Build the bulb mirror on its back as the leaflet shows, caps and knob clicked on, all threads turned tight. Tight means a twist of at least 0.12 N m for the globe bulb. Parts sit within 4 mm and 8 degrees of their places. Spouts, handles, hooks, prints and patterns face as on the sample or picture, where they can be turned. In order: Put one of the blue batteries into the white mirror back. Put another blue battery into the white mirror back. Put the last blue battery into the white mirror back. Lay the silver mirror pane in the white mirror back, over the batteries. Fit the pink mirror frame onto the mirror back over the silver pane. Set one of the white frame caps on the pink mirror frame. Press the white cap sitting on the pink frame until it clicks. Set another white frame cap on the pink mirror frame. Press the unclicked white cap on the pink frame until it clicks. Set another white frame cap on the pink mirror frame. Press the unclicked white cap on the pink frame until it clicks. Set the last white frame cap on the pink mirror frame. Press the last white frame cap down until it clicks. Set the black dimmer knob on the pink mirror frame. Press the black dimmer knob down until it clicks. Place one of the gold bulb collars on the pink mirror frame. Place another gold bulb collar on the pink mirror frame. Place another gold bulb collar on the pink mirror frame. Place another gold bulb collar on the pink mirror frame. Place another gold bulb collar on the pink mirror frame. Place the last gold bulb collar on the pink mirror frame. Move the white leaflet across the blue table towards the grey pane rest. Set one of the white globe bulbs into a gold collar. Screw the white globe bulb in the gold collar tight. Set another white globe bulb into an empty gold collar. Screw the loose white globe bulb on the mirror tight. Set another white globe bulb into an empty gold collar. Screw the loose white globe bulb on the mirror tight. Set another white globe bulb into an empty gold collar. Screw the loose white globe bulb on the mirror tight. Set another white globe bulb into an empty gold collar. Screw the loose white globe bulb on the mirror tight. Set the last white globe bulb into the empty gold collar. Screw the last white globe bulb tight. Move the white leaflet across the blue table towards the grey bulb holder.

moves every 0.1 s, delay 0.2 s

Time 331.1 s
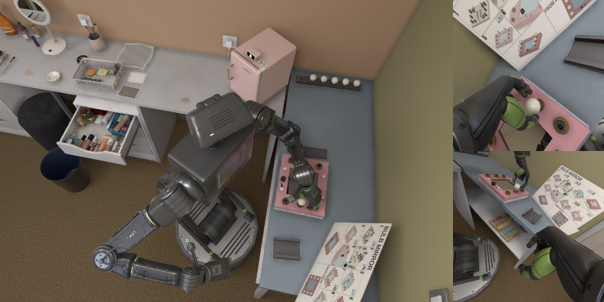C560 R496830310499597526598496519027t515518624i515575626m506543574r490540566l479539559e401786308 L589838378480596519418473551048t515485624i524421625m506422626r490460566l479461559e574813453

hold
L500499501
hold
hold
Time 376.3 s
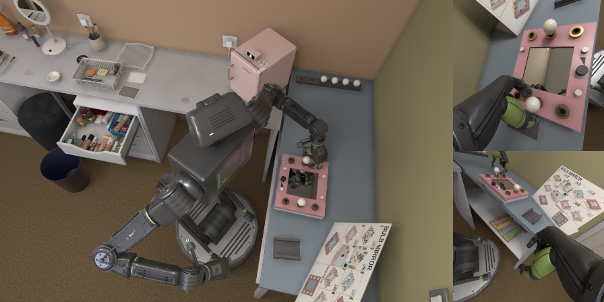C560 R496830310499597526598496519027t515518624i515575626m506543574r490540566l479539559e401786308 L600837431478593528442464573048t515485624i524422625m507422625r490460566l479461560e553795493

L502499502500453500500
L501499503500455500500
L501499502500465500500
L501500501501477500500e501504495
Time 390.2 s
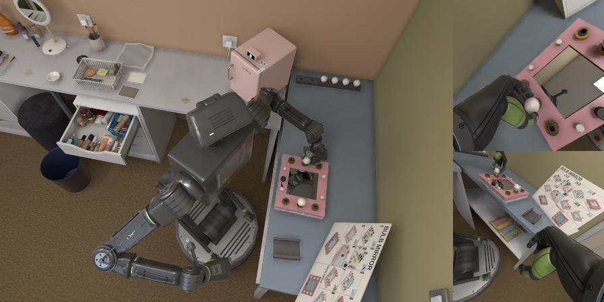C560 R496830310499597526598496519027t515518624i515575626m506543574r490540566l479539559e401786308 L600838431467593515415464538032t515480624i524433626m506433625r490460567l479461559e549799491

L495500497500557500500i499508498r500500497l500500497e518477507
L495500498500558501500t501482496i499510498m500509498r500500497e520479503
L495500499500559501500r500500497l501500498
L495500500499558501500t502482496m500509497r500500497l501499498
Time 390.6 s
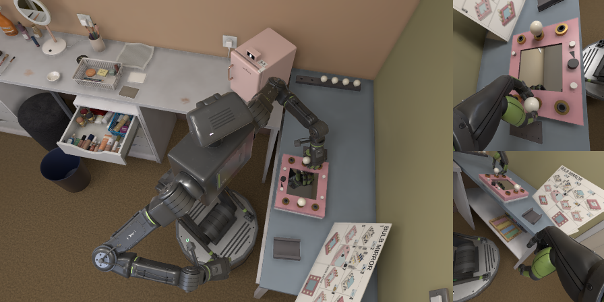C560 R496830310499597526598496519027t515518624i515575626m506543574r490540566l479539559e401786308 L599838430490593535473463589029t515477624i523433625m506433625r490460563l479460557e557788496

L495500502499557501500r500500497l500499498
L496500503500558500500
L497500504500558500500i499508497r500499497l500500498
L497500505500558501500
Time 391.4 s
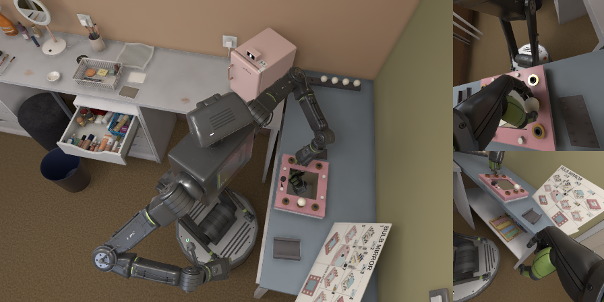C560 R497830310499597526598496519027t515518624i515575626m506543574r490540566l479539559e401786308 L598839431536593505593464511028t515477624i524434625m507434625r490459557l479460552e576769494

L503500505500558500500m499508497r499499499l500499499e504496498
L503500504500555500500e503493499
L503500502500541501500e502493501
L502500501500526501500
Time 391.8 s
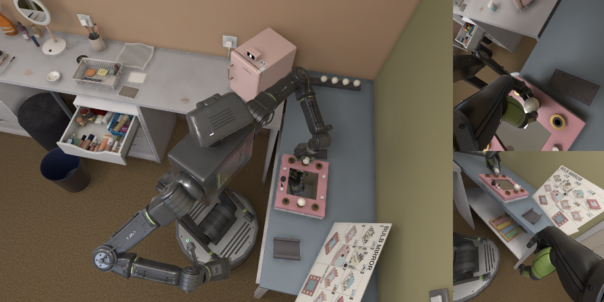C560 R496830310499597526598496519027t515518624i515575626m506543574r490540566l479539559e401786308 L598839432527593476568464437028t515477624i524434625m506434625r490458556l478458551e579767492

L501499501500512500500
L500499500501504500500
hold
hold
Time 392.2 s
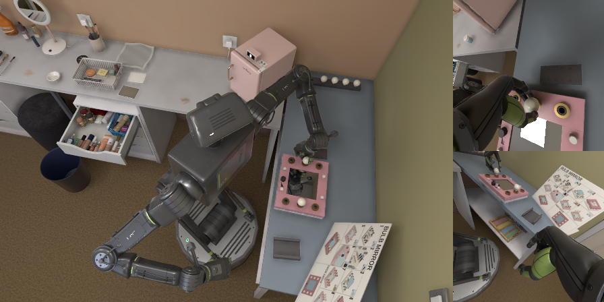C560 R497830310499597526598496519027t515518624i515575626m506543574r490540566l479539559e401786308 L598839432517593468543464417028t516477624i524434625m506434625r490458556l478458551e579764492

hold
hold
L500500500500499500500t500491498i499504499m500504499
L500500500500496500500t500501500i500501500m500501500
L500499500500490500500t500502500i500498500m500498500
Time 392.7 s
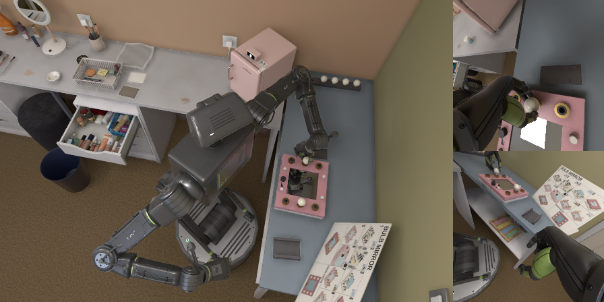C560 R497830310499597526598496519027t515518624i515575626m506543574r490540566l479539559e401786308 L598839432517594469544465417028t516477624i524434625m506434625r490458556l478458551e579765492

L499499499500481500500t500504500i500496500m500496500
L498500497500465500500t501505500i500492500m500492500r500501502l500501501
L498500496500451500500t500504500m500492500r501503503l501502504
L498499496500445500500t500501500m500495500r500501506l500501503e496505502
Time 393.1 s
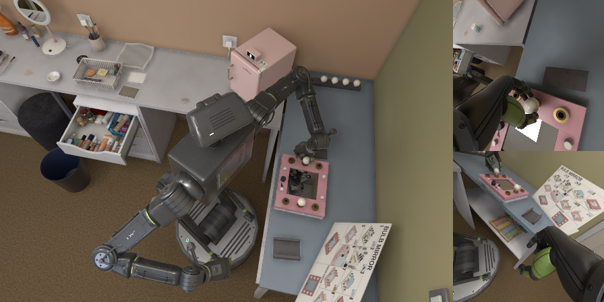C560 R496830310499597526598496519027t515518624i515575626m506543574r490540566l479539559e401786308 L598839432521593472556464425034t515480624i524432625m506432625r490458556l478458551e579765492

L498499496500444500500t500499500r500500504l501502505e495501504
L499500496500443500500r500501503l500500503e494499505
L501500495500444499500r500500502l500500503e491502507
L502499495500444499500r500500502l500500502e486509508
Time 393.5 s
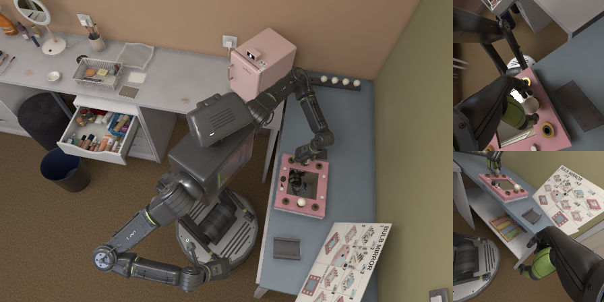C560 R497830310499597526598496519027t515518624i515575626m506543574r490540566l479539559e401786308 L598839431535593495592465486043t516483624i524425625m506424625r490460561l478460555e577768493

L502499496500444500500r500500502e481517508
L503500497500444500500r500500502
L504500497500443500500r500500502l501500501
L504499497500444499500
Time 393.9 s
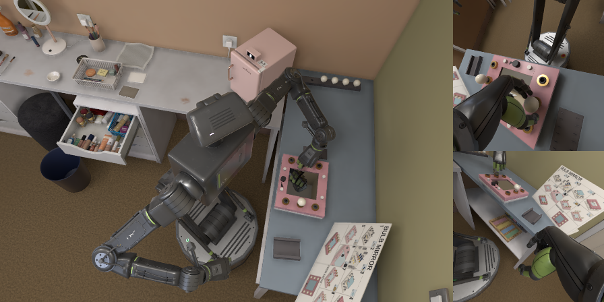C560 R497830310499597526598496519027t515518624i515575626m506543574r490540566l479539559e401785308 L599838430527593523572464559043t516482624i524425625m506424625r490460564l478460558e572772495

L504499498500444499500l500501501
L504499499500444500500
L504499500500444500500
L504500501500444500500
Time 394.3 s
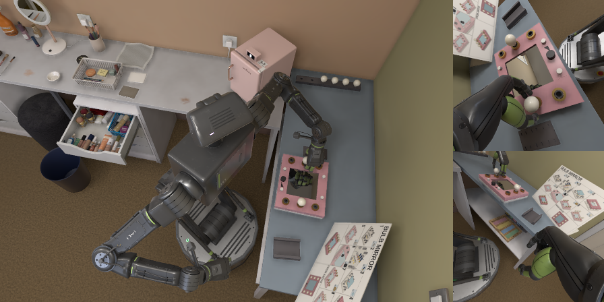C560 R496830310499597526598496519027t515518624i515575626m506543574r490540566l479539559e401785308 L599839430497593536493464593043t516482624i524425625m506424625r490460566l479461559e562781497

L504499501500444500500
L503499502500443500500
L503499503501444500500
L502499503501444500500
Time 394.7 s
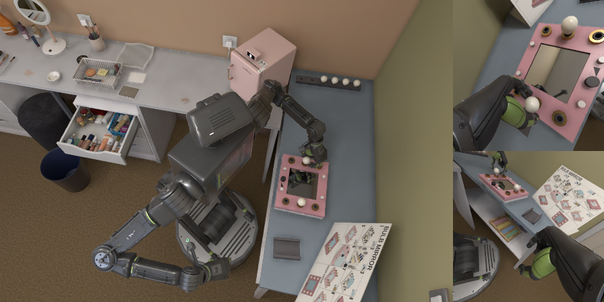C560 R496830310499597526598496519027t515518624i515575626m506543574r490540566l479539559e401785308 L600839431474593524432464564043t516482624i524425625m506424625r490460566l478461560e553791496

L501499503500447500500
L500500502500460500500
L500500501500474500500
L500499500501488500500
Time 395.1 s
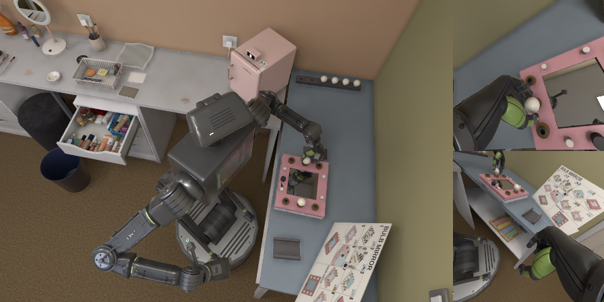C560 R496830310499597526598496519027t515518624i515575626m506543574r490540566l479539559e401785308 L600838432464593494408464487043t516482624i524425625m506424625r490460566l478461560e547802489

hold
L501500499500500500500
hold
Lt499494500i500506500m501506500
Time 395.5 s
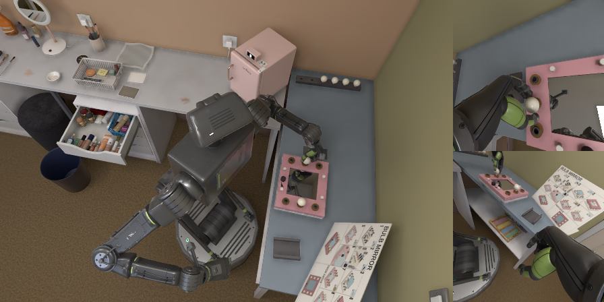C560 R496830310499597526598496519027t515518624i515575626m506543574r490540566l479539559e401785308 L600838432466593489411464472043t516482624i524425625m506424625r490460566l478461560e547806486

L500499500500501500500t499488500i500512500m501512500
L501500500500503500500t500488500m500511500
L501500500500505500500t501495499i500501499m500500499l501500499
L501500500500507500500t501485495i499503498m499503497r500499498l501499498
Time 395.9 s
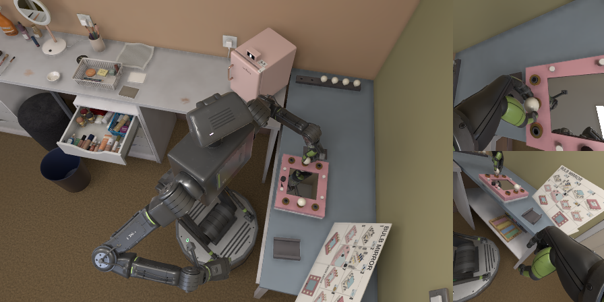C560 R496830310499597526598496519027t515518624i515575626m506543574r490540566l479539559e401785308 L600839431466593489411464473030t515477625i524432626m507431626r490460566l478461560e546806486

L501500499500515500500t502475492i498508497m499508496r500500497l501500497
L501500498500525500500t501475492i498510497m500509496r500500497l501500497
L502500497500538500500t501474492i499513497m500511496r500500497l501500497
L501500496500548500500r500500497
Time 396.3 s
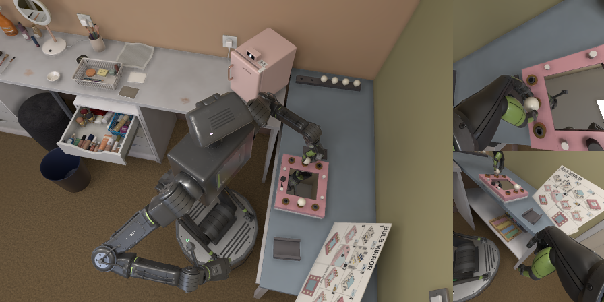C560 R496830310499597526598496519027t515518624i515575626m506543574r490540566l479539559e401785308 L600839431464593495407464489028t516475624i523432625m506432624r490460563l479461557e547804488

L500500496500553500500i499512497r500500497l500500498
L499500496500555500500r500500497l500500498
L498500497500554500500l500500498
L497500497500554500500
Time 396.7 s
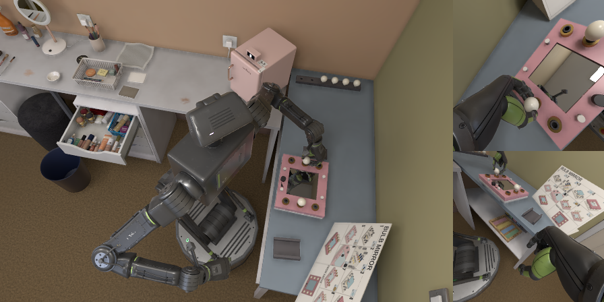C560 R496830310499597526598496519027t515518624i515575626m506543574r490540566l479539559e401785308 L600839431470593520423464552028t516475624i524433625m506432624r490460560l479461554e551794494

L497500498500554500500t501474492r500499498l500499498e519479503
L497500499499552500500
L498500500499540501500
L498500500500528501500t500474492r499499499l500499499
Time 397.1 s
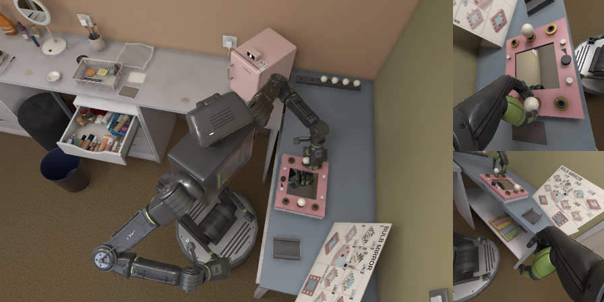C560 R496830310499597526598496519027t515518624i515575626m506543574r490540566l479539559e401786308 L599839430494593536483464592028t516475624i524433625m506432624r491460558l479460552e559784498

L499500500500522500500
L499500500500521500500
L499500500500520500500m500511497r500498499l500499500
L499500500500521500500
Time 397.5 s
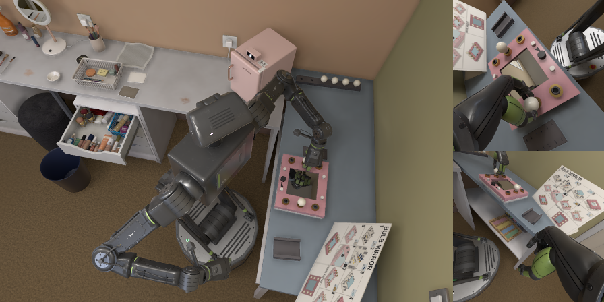C560 R496830310499597526598496519027t515518624i515575626m506543574r490540566l479539559e401786308 L599839430509593535523464590028t515475624i524433625m506432624r490459556l478459551e564778498

L499500500500521500500
L499500501500520501500
L499500501500520501500
L499500501500521500500
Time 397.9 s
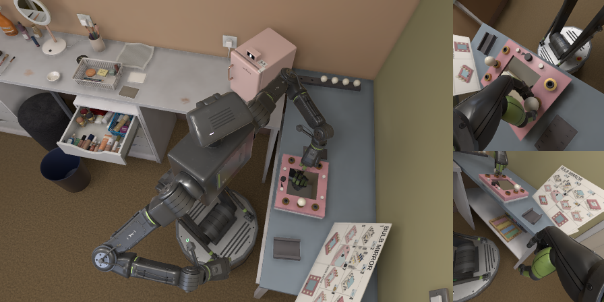C560 R496830310499597526598496519027t515518624i515575626m506543574r490540566l479539559e401786308 L599839430520593530550464579028t515475624i524433625m506432625r490457556l478458551e568774497

L499500501500521500500
L499500501500520500500
L498501501500520500500
L498500502500521500500
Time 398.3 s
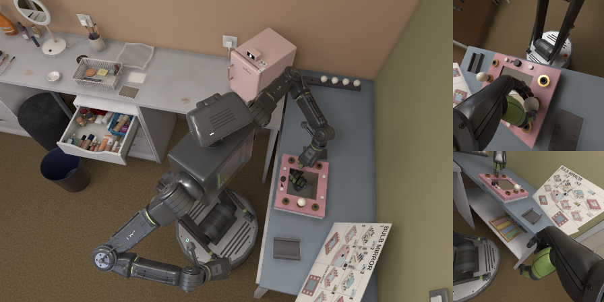C560 R496830310499597526598496519027t515518624i515575626m506543574r490540566l479539559e401786308 L598839430528593523572464560028t516475624i524433625m506432625r490457556l478458551e572771496

L499500502501521501500
L499500502501520501500
L499500502500515501500t497474491m500510496
L500499500500497500500
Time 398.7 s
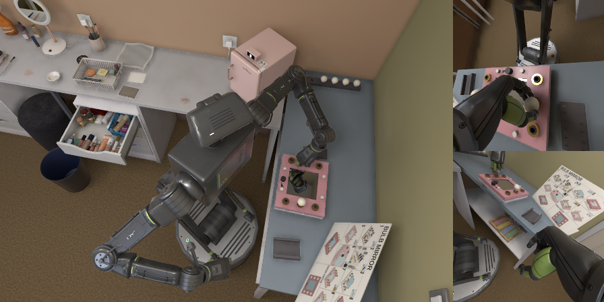C560 R497830310499597526598496519027t515518624i515575626m506543574r490540566l479539559e401786308 L598839430533593513586464535027t518475624i524433625m506433625r490457556l478458551e575767494

Lt493474491i499513496
hold
hold
Lt493475491
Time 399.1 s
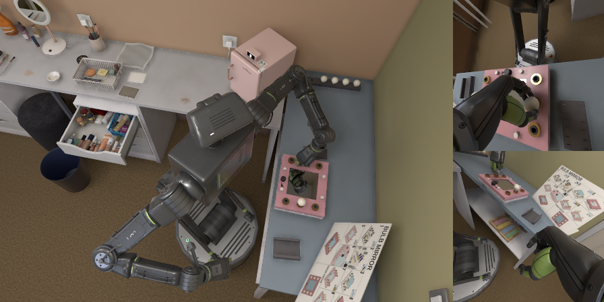C560 R497830310499597526598496519027t515518624i515575626m506543574r490540566l479539559e401786308 L599839430533593513586464535027t518475624i524432625m506433625r490457556l478458551e576766494

Lt495481494i499509497m500508497
Lt498493498i499503499m500503499
Lt500501500i500499500m500499500
Lt500503500i500497500m500497500
Lt500504500i500495500m500495500
Lt498510500i500490500m501489500r500502504l500502503
Lt497508500i500493500m501492500r500501503l500501503
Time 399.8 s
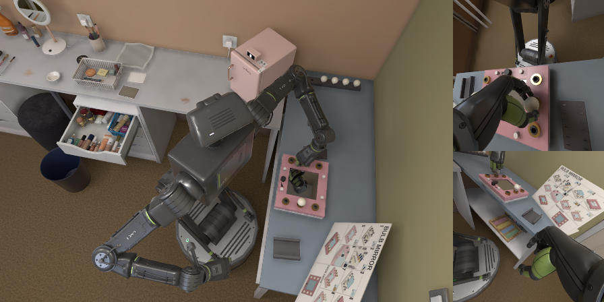C560 R497830310499597526598496519027t515518624i515575626m506543574r490540566l479539559e401786308 L598839430533593513586464535032t519477624i524430625m505431625r490457556l478458551e576766494

Lt497505500r500502506l501502506
Lt498501500l501501504
Ll500500503
Lr500500502l500500502
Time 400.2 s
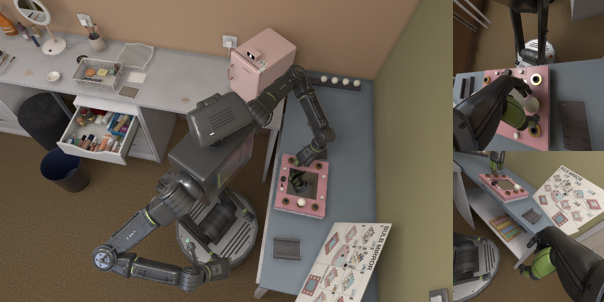C560 R497830310499597526598496519027t515518624i515575626m506543574r490540566l479539559e401786308 L598839430533593513587464535049t516486624i524422625m506421625r490459561l478460556e576766494

Lr500500502
L500497500r500500502
L500492500r500500502l501500501
L500486500500499499500r500500502e497499502
L504478502499493496500e485514507
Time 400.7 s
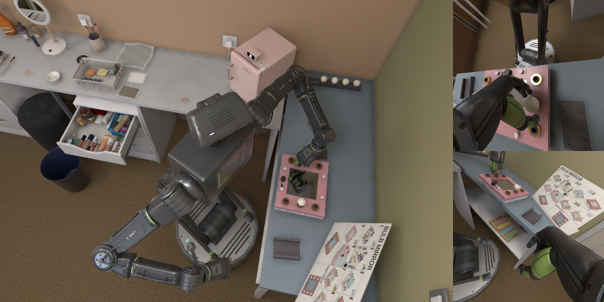C560 R497830310499597526598496519027t515518624i515575626m506543574r490540566l479539559e401786308 L598838430534593513587464535049t515486624i524422625m506421625r490460564l478460558e576766494

L508473506498487493500l500501501e475525510
L513476511498482491500
L517482513498479489500
L523487515498477489500
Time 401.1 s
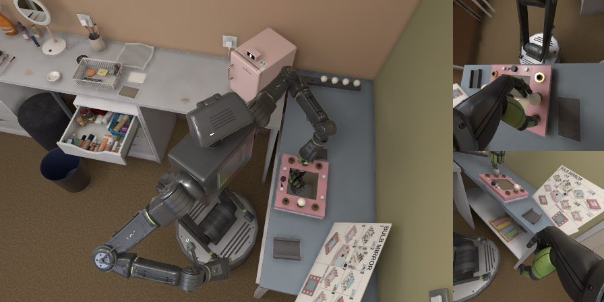C560 R497830310499597526598496519027t515518624i515575626m506543574r490540566l479539559e401786308 L601828432538591516578459547049t515486624i524422625m506421625r490460566l479461560e570771497

L527491517498477490500
L530494518498477491500
L532496518498477491500
L533497519499477490500
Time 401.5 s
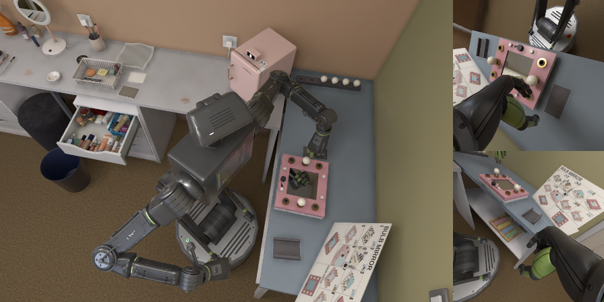C560 R496830310499597526598496519027t515518624i515575626m506543574r490540566l479539559e401785308 L611823440544585527551451571049t515486624i524422625m506421625r490460566l479461560e560779499

L534498519499477490500
L534498520499477491500
L533499522500477492500
L531500524500477492500
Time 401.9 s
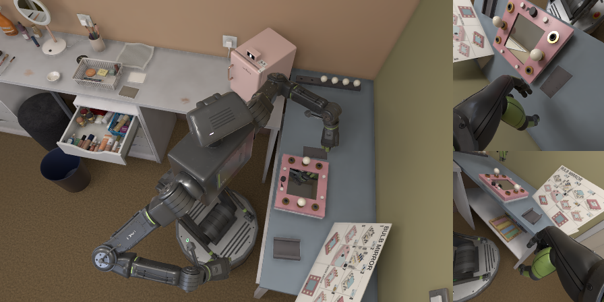C560 R496830310499597526598496519027t515518624i515575626m506543574r490540566l479539559e401785308 L626822450544580541516448584049t515486624i524422625m506421625r490460566l479461560e558783498

L529500526499477492500
L526500529498477492500
L523500532497477493500
L521500535497477493500
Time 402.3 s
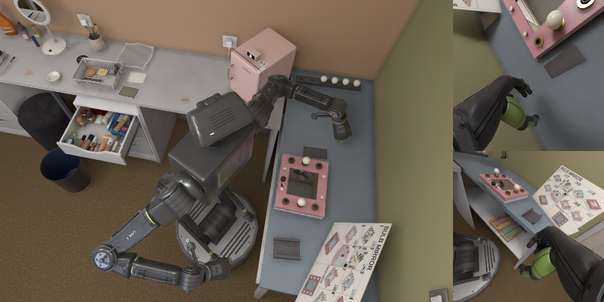C560 R497830310499597526598496519027t515518624i515575626m506543574r490540566l479539559e401785308 L638822462535576554480449584049t515486624i524422625m506421625r490460566l479461560e559784497

L519501537497478492500e495506499
L516502538496479492500
L514502541495479492500
L511502542495479491500
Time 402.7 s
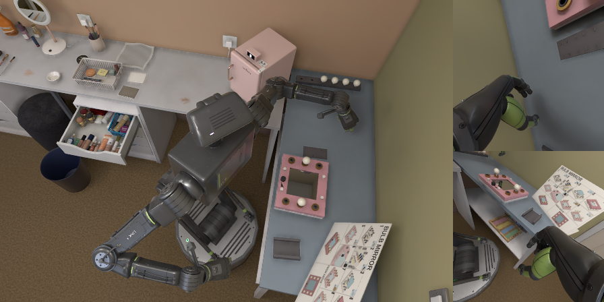C560 R497830310499597526598496519027t515518624i515575626m506543574r490540566l479539559e401785308 L646822478523576560448458574049t515486624i524422625m506421625r490460566l479461560e558787496

L509502543495480490500
L507502544495480490500
L505503544496480490500
L505503544496480490500
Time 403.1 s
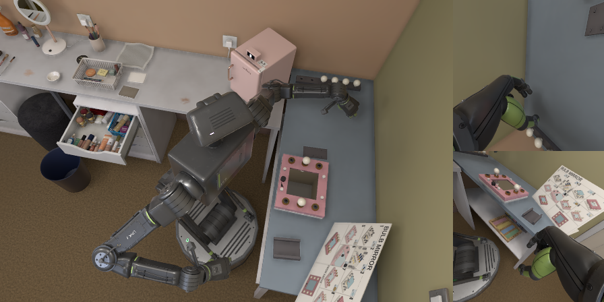C560 R497830310499597526598496519027t515518624i515575626m506543574r490540566l479539559e401786308 L650824498515579559422472556049t515486624i524422625m506421625r490460566l479461560e554792495

L504503544496480490500
L502503545496479490500
L501504544496479490500
L500504544496479490500
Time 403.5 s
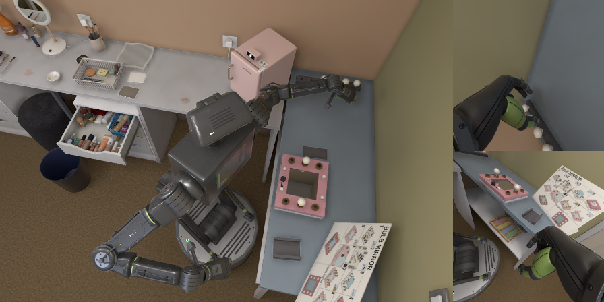C560 R497830310499597526598496519027t515518624i515575626m506543574r490540566l479539559e401785308 L651826518508582557405488530049t515486624i524422625m506421625r490460566l479461560e552796492

L498505544495479490500
L495505543494480489500
L493505542494480489500
L492505541494479489500
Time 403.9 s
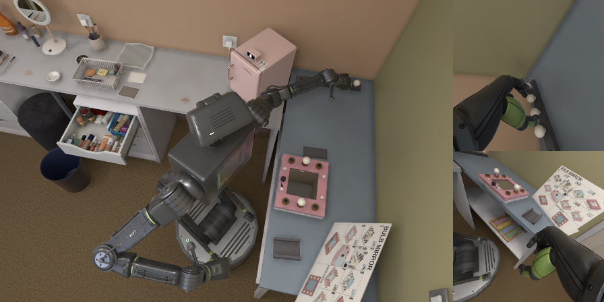C560 R497830310499597526598496519027t515518624i515575626m506543574r490540566l479539559e401785308 L650829537503586552400504499049t515486624i524422625m506421625r490460566l479461560e554798490

L492504540495479488500
L492504538496480488500
L493504534498479488500
L494502527502478490500
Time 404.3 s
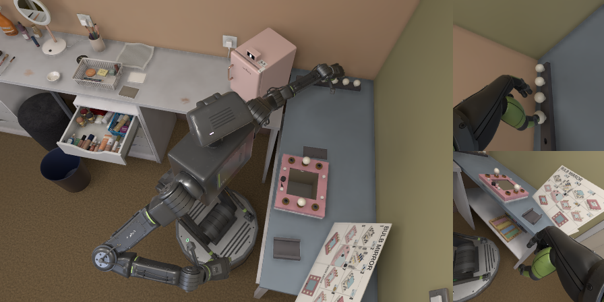C560 R497830310499597526598496519027t515518624i515575626m506543574r490540566l479539559e401785308 L646832555503590544408519467049t515486624i524422625m506421625r490460566l479461560e557799488

L496502519504479492500
L499503511504485494500
L501504505503491497500
L501503501502496499500
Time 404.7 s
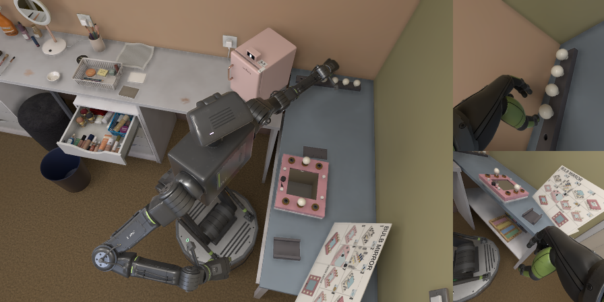C560 R497830310499597526598496519027t515518624i515575626m506543574r490540566l479539559e401785308 L643835566501589545425531441049t515486624i524422625m506421625r490460566l479461560e563799485

hold
L499499499501499500500
hold
hold
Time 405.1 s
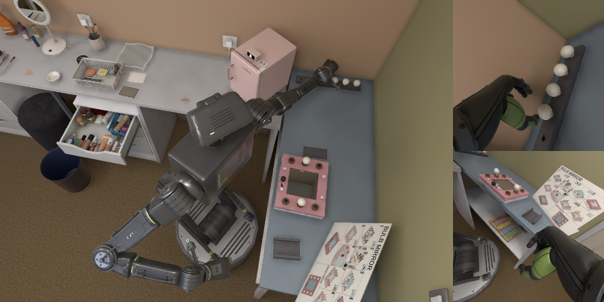C560 R497830310499597526598496519027t515518624i515575626m506543574r490540566l479539559e401785308 L643837568500588547429533437049t515486624i524422625m506421625r490460566l479461560e565799483

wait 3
L499497498
hold
L500498498
hold
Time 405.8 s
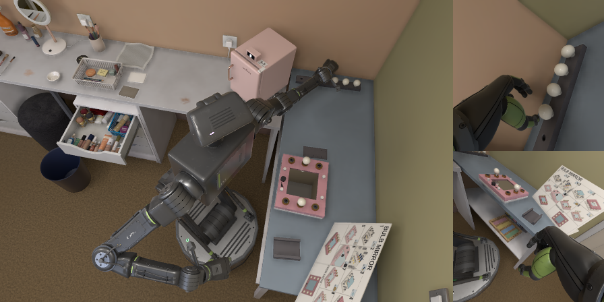C560 R497830310499597526598496519027t515518624i515575626m506543574r490540566l479539559e401785308 L643836568500588548430534437049t515486624i524422625m506421625r490460566l479461560e565800483

hold
L499503500
L499508500
L499512500
L500514499
